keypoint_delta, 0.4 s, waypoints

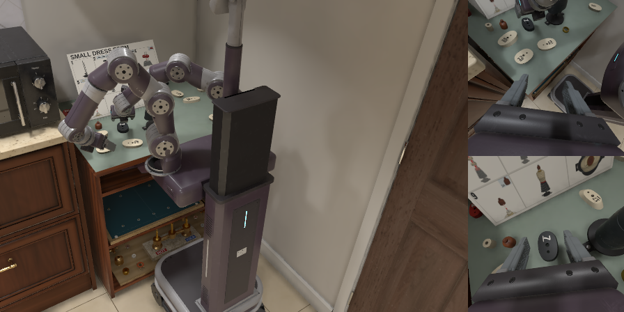R -413 1020 1680, -21 70 68, 96 -1 29, 69. L -412 945 1354, 22 70 68, 95 1 -32, 69. Base. Camera 1884, 4 58 81, 100 -7 0

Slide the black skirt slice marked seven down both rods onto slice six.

R495544507502500502503498501 L500500500 B500500500
